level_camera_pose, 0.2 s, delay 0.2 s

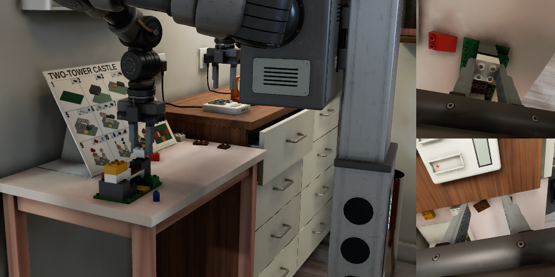R 55 259 1796, 0 100 -1, 89 0 -46, 48. L -159 351 1324, 0 100 0, 92 0 -39, 30. Base. Camera 441, 0 24 97, 100 -1 0
R514565699500600499589500454048 L460588581500600500592500461030 B500500500

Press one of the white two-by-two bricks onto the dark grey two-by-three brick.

L460591581500600500592500461000
